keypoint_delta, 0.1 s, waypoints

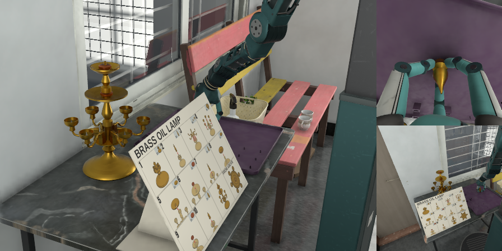R 85 696 1621, 0 100 0, 75 0 -66, 21, tips 0 -18 150, 17 10 151, -16 9 151. Base. Camera 718, 1 40 92, 100 -3 0

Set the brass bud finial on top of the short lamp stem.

R494480496503500498496500504t500527482i463479469m535480471 B499500500
